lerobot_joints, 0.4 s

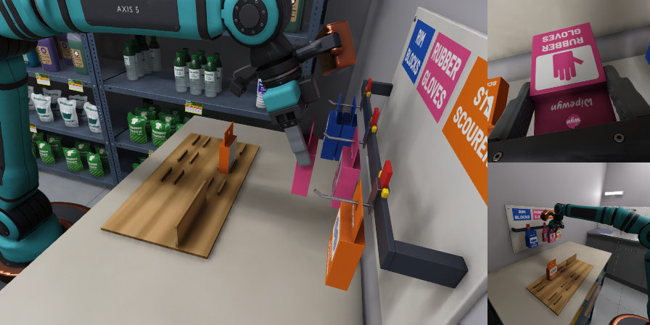R joints 25 14 73 1 65 -2, 819 -357 232, 42 -19 -89, 40 92 -1, 71. Camera 642 -777 481, 14 82 -55, 99 -12 6
{"j1.pos": 25.4, "j2.pos": 13.9, "j3.pos": 72.7, "j4.pos": 0.6, "j5.pos": 65.5, "j6.pos": -2.0, "grip.pos": 64}

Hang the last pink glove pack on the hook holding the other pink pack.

{"j1.pos": 25.4, "j2.pos": 17.0, "j3.pos": 68.7, "j4.pos": 0.6, "j5.pos": 66.8, "j6.pos": -1.4, "grip.pos": 61}
